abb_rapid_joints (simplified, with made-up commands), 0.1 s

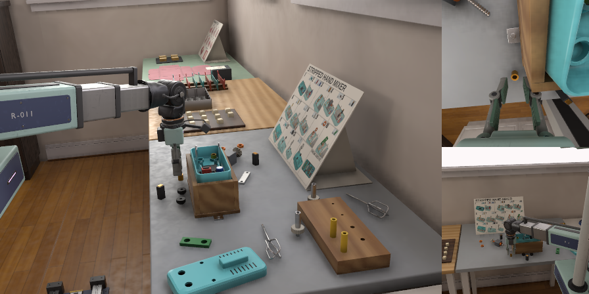R joints -42 82 88 80 0 -82 46, 511 416 40, 0 0 -100, -7 -100 0, 30. Torso joints 686. Base. Camera 493 -791 562, 12 93 -36, 99 -14 -5
MoveAbsJ [-42.1,81.9,88.3,79.7,-0.1,-82.1,46.1], v10, fine, tool0;
g_MoveTo 30.0;
Set_torso [685.8];
Set_base [0.0,0.0,0.0];

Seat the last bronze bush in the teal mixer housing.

MoveAbsJ [-42.1,80.7,89.6,81.0,-0.1,-80.9,46.4], v80, fine, tool0;
Set_base [0.0,-0.3,0.0];
